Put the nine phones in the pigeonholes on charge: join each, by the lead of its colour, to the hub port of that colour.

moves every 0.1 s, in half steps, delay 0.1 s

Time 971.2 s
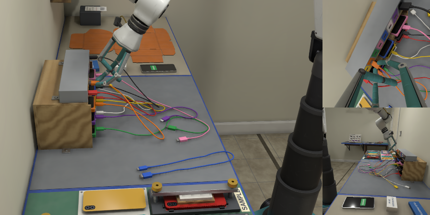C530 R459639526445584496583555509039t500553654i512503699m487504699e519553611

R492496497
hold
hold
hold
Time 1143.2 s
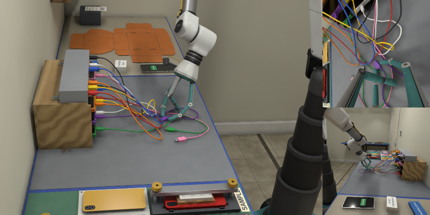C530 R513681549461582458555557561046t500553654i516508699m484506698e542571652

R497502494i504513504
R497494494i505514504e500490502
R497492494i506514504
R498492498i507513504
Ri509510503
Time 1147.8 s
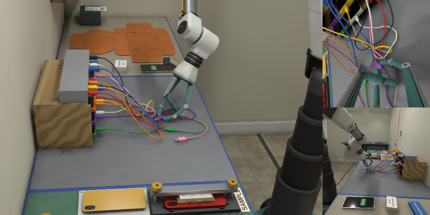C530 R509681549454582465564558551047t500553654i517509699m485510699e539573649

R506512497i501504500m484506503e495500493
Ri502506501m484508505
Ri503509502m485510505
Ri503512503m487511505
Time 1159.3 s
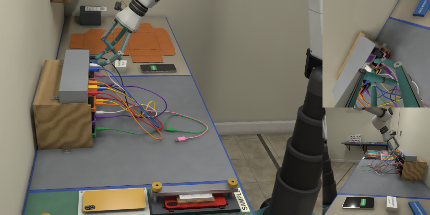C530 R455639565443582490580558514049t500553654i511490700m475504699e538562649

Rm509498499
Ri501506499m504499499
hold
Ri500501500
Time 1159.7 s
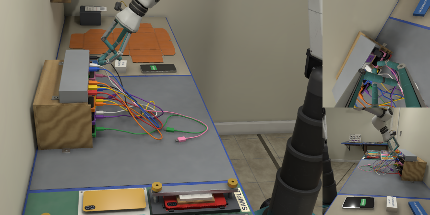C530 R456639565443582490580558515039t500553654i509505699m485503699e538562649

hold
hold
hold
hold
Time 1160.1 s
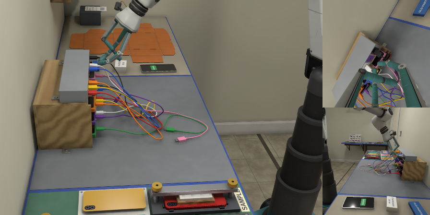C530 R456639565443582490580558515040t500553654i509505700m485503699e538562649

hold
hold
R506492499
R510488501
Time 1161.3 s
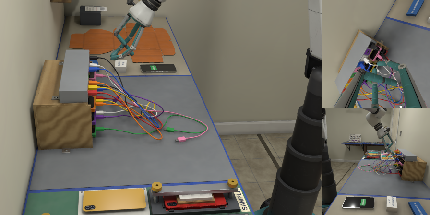C530 R470634565443582490581558514040t500553654i509505700m485503699e543561654

R609506484501504496500
R599510484501504496500e500496500
R583510484501504496500
R567508486
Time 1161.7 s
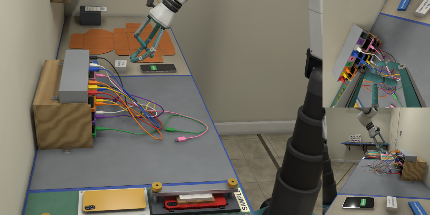C530 R486635563445583491582556513040t500553654i509505700m485503699e543561654

R549506491
R536504495500502498500
R526502496
hold
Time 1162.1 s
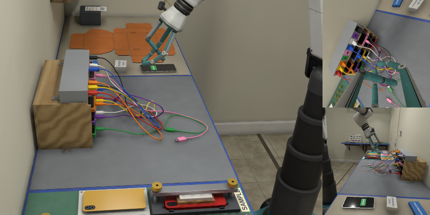C530 R493636561445583492582555512040t500553654i509505700m485503699e542560654

hold
hold
hold
Ri506504500m499508502
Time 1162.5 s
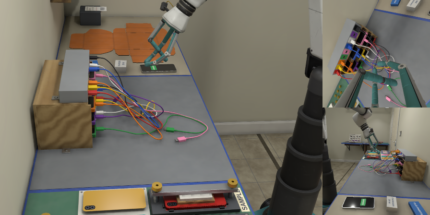C530 R494637561446584492583555511040t500553654i509505700m485503699e542560654

Rm500506501
hold
hold
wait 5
R502498498500504498500
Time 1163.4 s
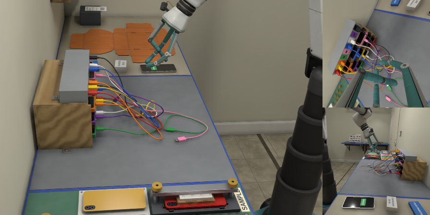C530 R494637561446584492583555511046t500553654i515509700m485509700e542560654

R499500496497510494500
R495502495495518491500
R491504495492524487500
R489506494489532483500
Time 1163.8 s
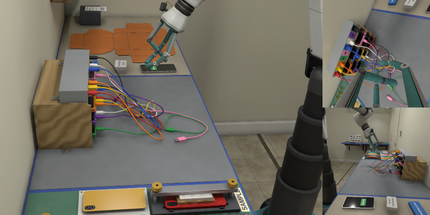C530 R494637561448585493585553506046t500553654i515509700m485509700e541561653

R487506494487538482500
R485506492485542480500
R483506492485544480500
R481506493485544478500e485498482
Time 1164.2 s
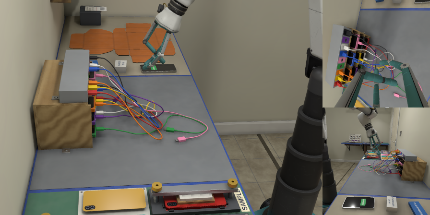C530 R492639560455589497589544486046t500553654i515509700m485509700e538561649

R481508493485544478500e487500484
R481508493485544478500e487498484
R481508493485544478500
R483508494485544478500
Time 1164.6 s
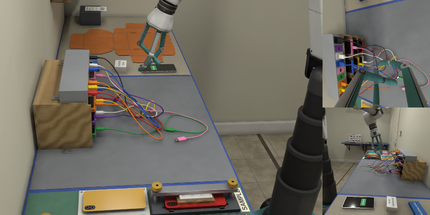C530 R489640559465594499587532463046t500553654i515509700m485509700e536561646

R483508494485544478500
R483508494485546478500
R481510497485546480500
R481510495485544480500
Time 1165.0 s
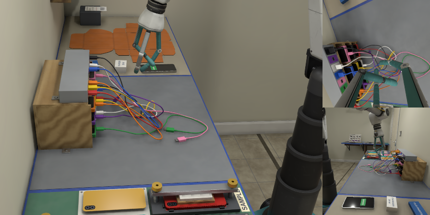C530 R487642559476597498579518441046t500553654i515509700m485509700e534561644

R481508495485544480500
R483508494485544478500
R483510496485544478500
R483510496485544478500
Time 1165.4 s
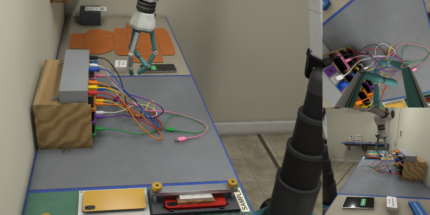C530 R484644558486599494564505424046t500553654i515509700m485509700e533563642

R481512497485544478500
R481514497485544478500
R481516497485544478500
R481522497485544478500
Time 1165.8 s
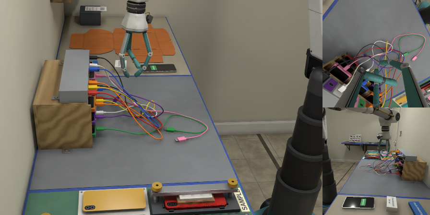C530 R482647557496599488545491411046t500553654i515509700m485509700e532564641

R481530497485544480500
R483542496487536484500
R486556498490526489500e497520492
R490558499e497518492
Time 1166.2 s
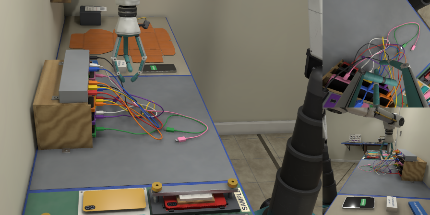C530 R479652556503598481524481405046t500553654i515509700m485509700e531567640

R494556499498508498500
R498544498
R502534498
R502524500500500500500
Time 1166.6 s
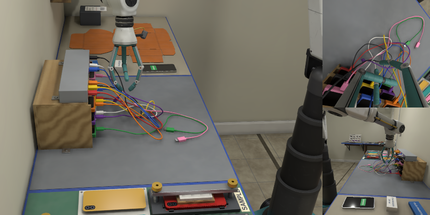C530 R478661556504598480519479404046t500553654i515509700m485509700e531570638

R502514500
R502508500
R504504497
hold
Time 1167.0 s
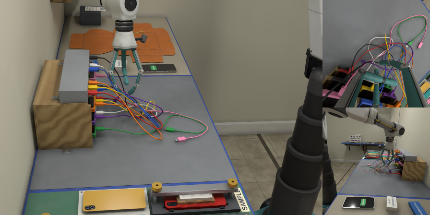C530 R478663556504598479519479404046t500553654i515509700m485509700e531571638

hold
hold
R504498499
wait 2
Ri490494500m510494500
hold
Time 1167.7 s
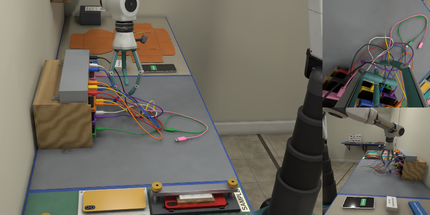C530 R478663556504598479519479404045t500553654i515509700m485509700e530571638

hold
hold
hold
hold
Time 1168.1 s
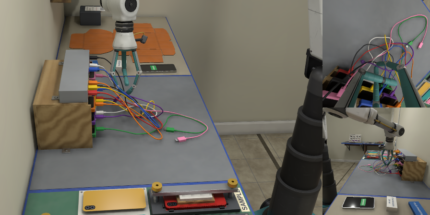C530 R478663556504598479519479404033t500553654i507504700m493504700e530571638

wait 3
Ri496498498m504498498
hold
hold
Rm504499498
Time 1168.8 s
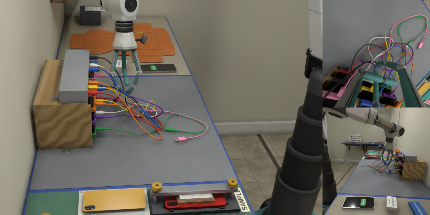C530 R478663556504598479519479404031t500553654i506502699m493502700e530571638

hold
hold
hold
hold
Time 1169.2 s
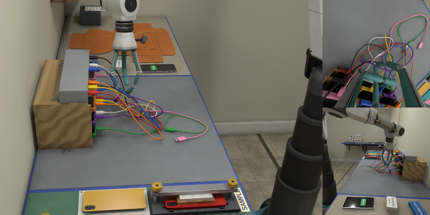C530 R478663556504598479519479404031t500553654i506502699m493502699e530571638

hold
R504490497
R505484495
R507474491
R510466486
R510458484
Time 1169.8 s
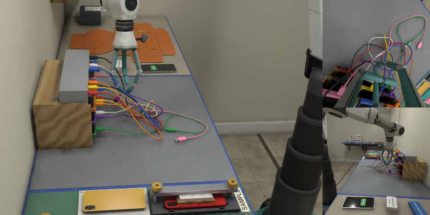C530 R478662556504598479519479404031t500553654i506502699m493502699e530571638

R512454484502500500500
R512450486504500501500
R512448486506500501500
R512444486506500501500
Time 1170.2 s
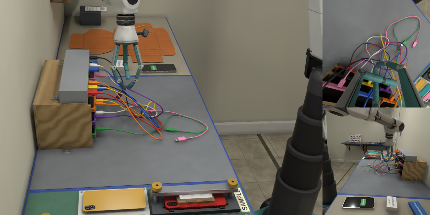C530 R479656554504598480519480404031t500553654i506502699m493502699e530569638

R512440486508500503500
R514438484510496503500
R516434484513492504500
R521432481517486504500
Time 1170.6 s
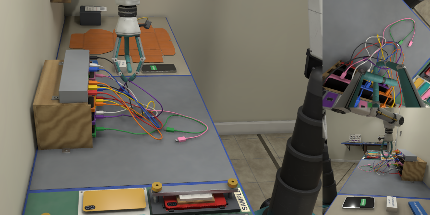C530 R480648552503599484519484403031t500553654i506502699m493502699e529566636

R525432478519482505500
R527438478519482505500e481470464
R523446480517482506500e483472468
R520458485515486504500e489476477
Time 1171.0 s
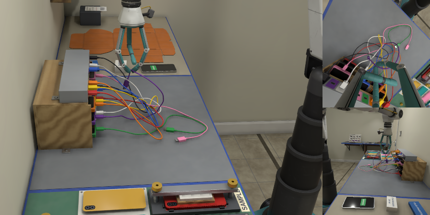C530 R484637549501600494528494404031t500553654i506502699m493502699e526561631

R515468490510488503500
R511480494
R508486497
hold
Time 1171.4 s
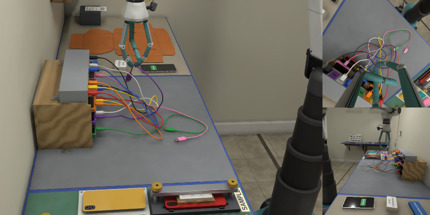C530 R485633548500600499533499406031t500553654i506502699m493502699e525559629

hold
hold
hold
R507498491502494502500
R514498482502486502500
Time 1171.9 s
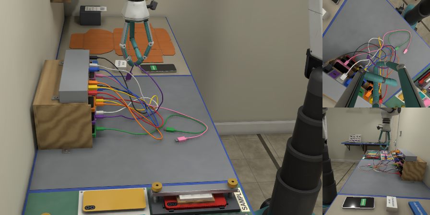C530 R486633548500600499534499406031t500553654i506502699m493502699e525559628

R520498469502476502500
R526496458503468504500
R533496447505460503500
R537496438505454503500
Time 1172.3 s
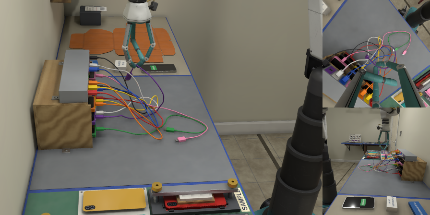C530 R487633545499600500543501410031t500553654i506502699m493502699e523559626

R541496433505450503500
R540498431505450503500
R540500431505448505500
R538504430505448505500
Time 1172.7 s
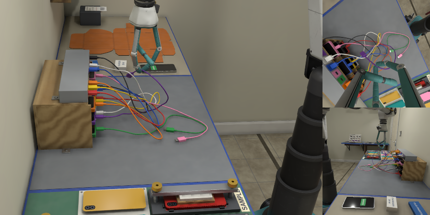C530 R492633535497600502563504423031t500553654i506502699m493502699e521558618

R536510430505446505500
R532516431503448504500
R529522433503448504500e489504449
R525524434501448504500e490502449
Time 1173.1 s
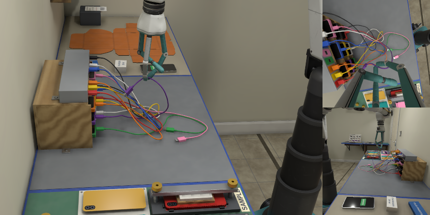C530 R497634524494600504584507446031t500553654i506502699m493502699e518559607

R523528434501446504500e491504451
R522530432501446504500e493510451
R523534434501446504500
R521538434501448504500
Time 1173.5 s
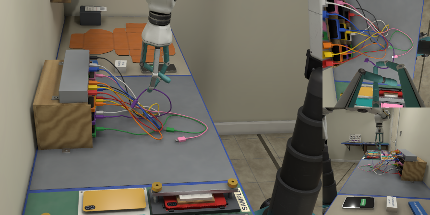C530 R500638515491600503594509467031t500553654i506502699m493502699e516559601

R520548443501452504500
R517558451501458504500
R515562461501466504500
R510564472499474506500
